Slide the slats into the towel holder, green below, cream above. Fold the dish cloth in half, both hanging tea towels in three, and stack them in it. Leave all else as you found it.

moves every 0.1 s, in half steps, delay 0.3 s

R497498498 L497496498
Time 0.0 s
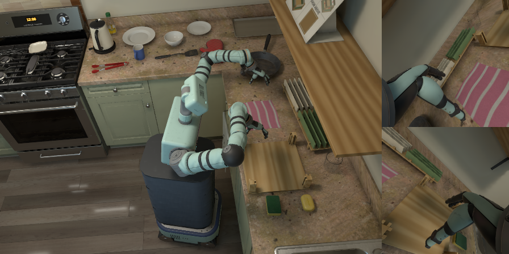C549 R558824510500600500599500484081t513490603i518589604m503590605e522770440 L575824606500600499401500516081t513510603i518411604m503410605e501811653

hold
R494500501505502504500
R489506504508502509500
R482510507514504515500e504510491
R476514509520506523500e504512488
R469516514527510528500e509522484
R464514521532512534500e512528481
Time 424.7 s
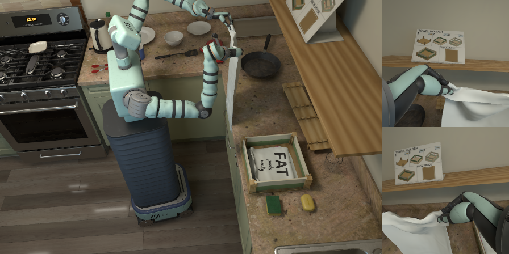C549 R537742575515561578598500481000t513535606i518541605m504539606e493785521 L533742628547559434412524458000t513464606i518456606m504462606e424705666

R491486496502500501500 L491488496508490483500e506530529
R492484494 L489486494508490483500e508530526
R492488494 L489488494508490483500e510530523
R494488495501500498500 L490486493508492483500e511526518
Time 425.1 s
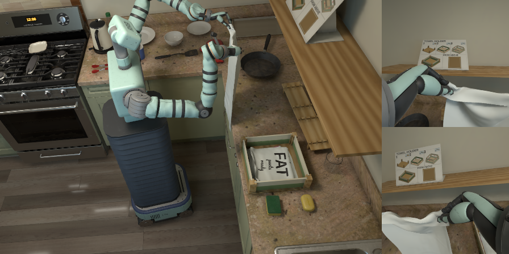C549 R536741575515560579598500481000t513535606i518541605m504539606e493784521 L532741628558556441419535454000t513464606i518456606m504462606e423710674

R494488495 L492488494508492486500e512522514
R492490497 L494490495507492488500e513520510
R492490497503500500500 L494490495506494489500e511514506
L494494495505496494500e509512504
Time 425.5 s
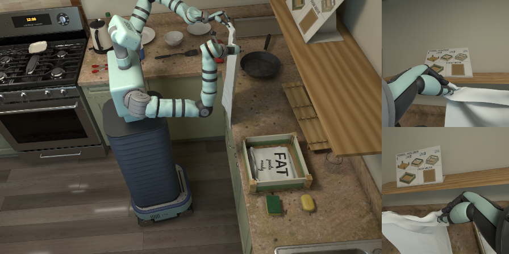C549 R535738574515559579598500481000t513535606i518541605m504539606e493782520 L531738627569552449427548450000t513464606i518456606m504462606e424716679

R495494496 L494494495504498495500e508510503
Le506508502
hold
L498496499501500498500
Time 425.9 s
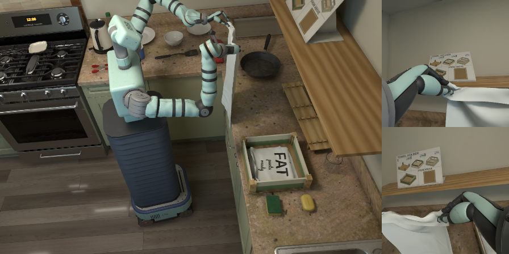C549 R534737574515558580598500481000t513535606i518541605m504539606e494782520 L530737626575549455434555449000t513464606i518456606m504462606e426719681

hold
hold
hold
hold
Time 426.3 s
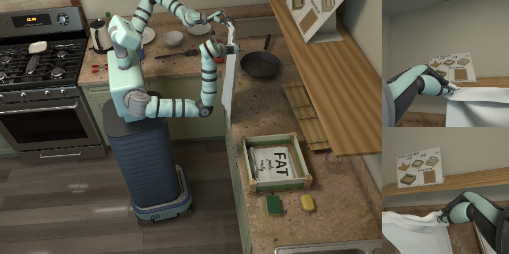C549 R534737574515558580598500481000t513535606i518541605m504539606e494781520 L530736626576548456435557450000t514464606i518456606m504462606e426720681

hold
R496490499 L494492498497500500500
R494484498 L491484498495502504500e496502505
R492478497503498500500 L488476499494504505500e492502507
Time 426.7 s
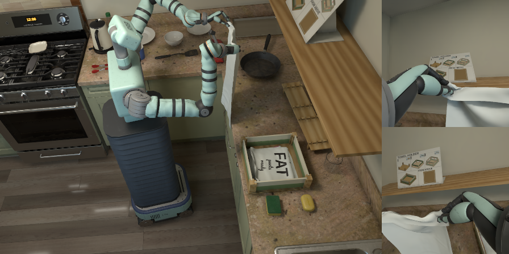C549 R534737574515558580598500481000t513535606i518541605m504539606e494781520 L530736626576548456435557450000t514464606i518456606m504462606e426720681

R491470496 L487470498492504507500e488496503
R488464496503496500500 L484464498491506508500
R488458493504496498500 L481458496489506512500
R485450494504496498500 L478450496488508513500
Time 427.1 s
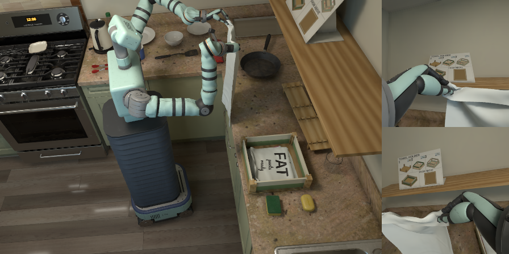C549 R533733574514557581598500482000t513535606i518541605m504539606e494779520 L529733626573548452432552449000t514464606i518456606m504462606e425720682

R485444494506494499500 L476444495485510514500
R485442494506494499500e501460508 L474440495484508515500
R485440494507494498500 L474440498482508517500
R484440495507494498500 L474440498482510517500
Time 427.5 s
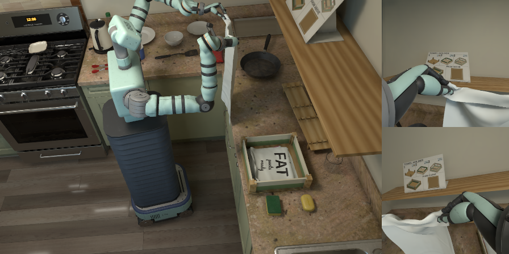C549 R531724573512555583599500485000t513535606i518541605m504539606e495772519 L525724626566550444425541448000t514464606i518456606m504462606e420716682

R484440495506494499500 L474440495482510517500
R485440494506494499500e495456506 L475440494485508516500
R486444492506494499500e494462511 L476444495485508516500
R486450495506496499500 L476450495486508515500e503494492
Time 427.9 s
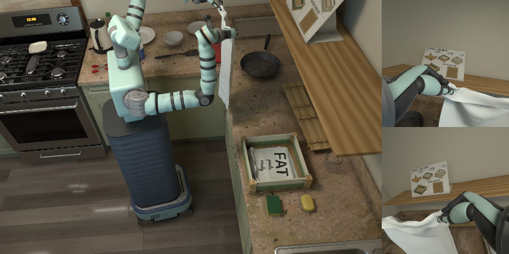C549 R528711572508551585600500490000t513535606i518541605m504539606e495762520 L520711625556549433417524449000t514464606i518456606m504462606e414711680

R488454496506496499500 L481456496488506513500e502490491
R489462494 L482462494490506510500
R491470496504498498500 L485470496491504508500
R492476497 L488476496494502508500
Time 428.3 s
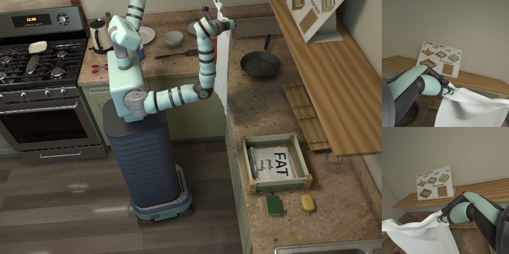C549 R525699571505548588600500494000t513535606i518541605m504539606e494752521 L515699624546547425413509452000t514464606i518456606m504462606e413710679

R492482497503498500500 L492482497496502505500
R495490496 L494490498
hold
hold
